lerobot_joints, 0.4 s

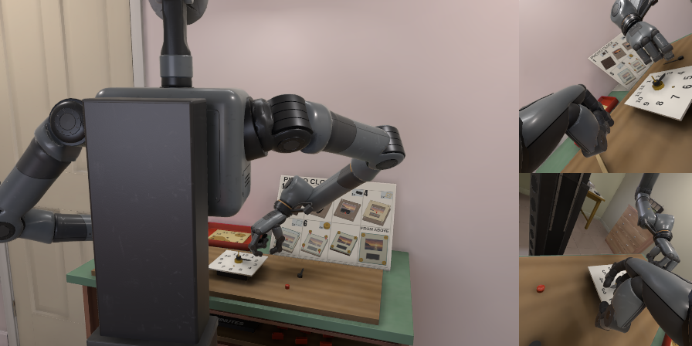R joints 52 65 -87 91 -56 56 77, 400 -146 899, -5 1 -100, -46 89 3, 15, tips 17 25 107, 26 68 109, 6 44 74, -13 40 67. L joints -10 46 -43 121 -4 -21 33, 440 84 913, 33 -26 -91, -71 56 -42, 0, tips 23 -44 81, 24 -48 124, 6 -44 75, -13 -40 66. Torso joints 774. Base. Camera -789 -277 1406, 97 12 -21, 13 -99 1
{"right_j1.pos": 52.3, "right_j2.pos": 64.6, "right_j3.pos": -86.9, "right_j4.pos": 91.5, "right_j5.pos": -55.9, "right_j6.pos": 56.0, "right_j7.pos": 77.2, "right_grip.pos": 15, "right_thumb_x.pos": 17.2, "right_thumb_y.pos": 24.8, "right_thumb_z.pos": 107.5, "right_index_x.pos": 25.9, "right_index_y.pos": 67.6, "right_index_z.pos": 108.9, "right_middle_x.pos": 5.6, "right_middle_y.pos": 44.2, "right_middle_z.pos": 74.3, "right_ring_x.pos": -13.1, "right_ring_y.pos": 40.3, "right_ring_z.pos": 66.7, "left_j1.pos": -10.1, "left_j2.pos": 46.2, "left_j3.pos": -43.3, "left_j4.pos": 120.8, "left_j5.pos": -4.5, "left_j6.pos": -20.6, "left_j7.pos": 32.6, "left_grip.pos": 0, "left_thumb_x.pos": 23.4, "left_thumb_y.pos": -44.2, "left_thumb_z.pos": 80.6, "left_index_x.pos": 23.6, "left_index_y.pos": -48.1, "left_index_z.pos": 124.1, "left_middle_x.pos": 5.6, "left_middle_y.pos": -43.9, "left_middle_z.pos": 74.8, "left_ring_x.pos": -13.1, "left_ring_y.pos": -40.3, "left_ring_z.pos": 66.5, "t1.pos": 774.3, "forward.pos": 0.0, "left.pos": 0.0, "turn_left.pos": 0.0}

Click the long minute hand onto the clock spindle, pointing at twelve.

{"right_j1.pos": 40.3, "right_j2.pos": 82.9, "right_j3.pos": -86.1, "right_j4.pos": 104.8, "right_j5.pos": -48.8, "right_j6.pos": 24.9, "right_j7.pos": 94.2, "right_grip.pos": 15, "right_thumb_x.pos": 17.4, "right_thumb_y.pos": 24.3, "right_thumb_z.pos": 107.4, "right_index_x.pos": 25.8, "right_index_y.pos": 67.5, "right_index_z.pos": 108.8, "right_middle_x.pos": 5.6, "right_middle_y.pos": 44.2, "right_middle_z.pos": 74.5, "right_ring_x.pos": -13.2, "right_ring_y.pos": 40.2, "right_ring_z.pos": 66.0, "left_j1.pos": -10.0, "left_j2.pos": 46.3, "left_j3.pos": -43.4, "left_j4.pos": 120.9, "left_j5.pos": -4.4, "left_j6.pos": -20.7, "left_j7.pos": 32.6, "left_grip.pos": 0, "left_thumb_x.pos": 23.5, "left_thumb_y.pos": -44.0, "left_thumb_z.pos": 80.9, "left_index_x.pos": 23.5, "left_index_y.pos": -46.8, "left_index_z.pos": 123.9, "left_middle_x.pos": 5.6, "left_middle_y.pos": -43.9, "left_middle_z.pos": 74.7, "left_ring_x.pos": -13.0, "left_ring_y.pos": -40.3, "left_ring_z.pos": 66.4, "t1.pos": 773.5, "forward.pos": 0.0, "left.pos": 0.0, "turn_left.pos": 0.0}
